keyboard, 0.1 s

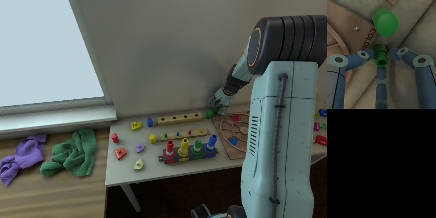R 288 623 573, -3 98 20, -15 -20 97, 28, tips 0 -23 147, 19 11 147, -19 11 147. Base. Camera 661, 0 74 67, 100 0 0

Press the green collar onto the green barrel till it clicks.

> x11 thumb 0 2 0 index -2 -1 0 middle 2 -1 0
